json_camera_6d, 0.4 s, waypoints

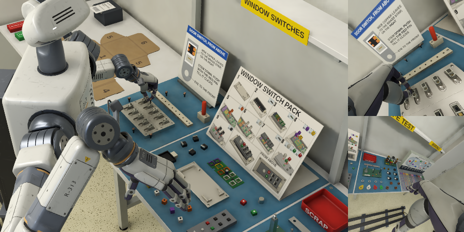R -37 168 1141, 0 78 63, 100 3 -4, 96, tips 15 -12 123, 21 106 124, 4 106 125, -13 107 122, -28 104 102. L -98 -76 2212, 4 76 65, -80 42 -43, 0, tips 15 -37 125, 16 -57 126, 6 -44 71, -10 -41 63, -21 -39 57. Base. Camera 1392, 0 -78 -63
{"right": {"position": [-0.037, 0.168, 1.141], "rotation": [0.047, -0.627, 0.778, 0.999, 0.030, -0.036], "gripper": 0.096, "thumb": [0.015, -0.012, 0.123], "index": [0.021, 0.106, 0.124], "middle": [0.004, 0.106, 0.125], "ring": [-0.013, 0.107, 0.122], "little": [-0.028, 0.104, 0.102]}, "left": {"position": [-0.098, -0.076, 2.212], "rotation": [0.599, 0.501, -0.624, -0.799, 0.416, -0.434], "gripper": 0.000, "thumb": [0.015, -0.037, 0.125], "index": [0.016, -0.057, 0.126], "middle": [0.006, -0.044, 0.071], "ring": [-0.010, -0.041, 0.063], "little": [-0.021, -0.039, 0.057]}, "base": [0.000, 0.000, 0.000]}

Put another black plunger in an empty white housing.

{"right": {"position": [-0.037, 0.168, 1.141], "rotation": [0.047, -0.627, 0.778, 0.999, 0.030, -0.036], "gripper": 0.096, "thumb": [0.015, -0.012, 0.123], "index": [0.021, 0.106, 0.124], "middle": [0.004, 0.106, 0.125], "ring": [-0.013, 0.107, 0.122], "little": [-0.028, 0.104, 0.102]}, "left": {"position": [-0.097, -0.074, 2.214], "rotation": [0.570, 0.539, -0.621, -0.820, 0.328, -0.468], "gripper": 0.000, "thumb": [0.016, -0.040, 0.124], "index": [0.017, -0.054, 0.125], "middle": [0.006, -0.044, 0.071], "ring": [-0.010, -0.041, 0.064], "little": [-0.021, -0.039, 0.056]}, "base": [0.000, 0.000, 0.000]}
